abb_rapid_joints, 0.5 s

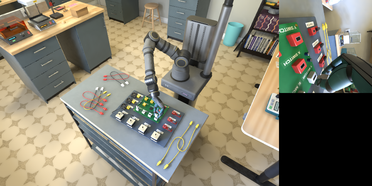R joints -108 -57 -98 120 -33 21 -85, 499 82 910, 57 4 -82, 0 100 5, 6, tips 16 27 105, 13 53 106, 6 37 53. Torso joints 510. Base. Camera 1006 405 1758, -51 -45 -73, -62 78 -5
MoveAbsJ [-108.1,-57.1,-98.1,120.3,-32.7,20.5,-84.7], vmax, fine, tool0;
g_MoveTo 5.9;
Set_thumb [16.0,26.7,104.5];
Set_index [12.8,53.0,105.6];
Set_middle [5.6,37.3,52.8];
Set_torso [510.4];
Set_base [0.0,0.0,0.0];

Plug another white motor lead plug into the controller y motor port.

MoveAbsJ [-108.2,-57.1,-98.3,120.4,-32.8,20.3,-84.7], vmax, fine, tool0;
g_MoveTo 0.0;
Set_thumb [14.3,32.3,103.3];
Set_index [13.9,45.5,103.7];
Set_middle [5.6,37.4,54.6];
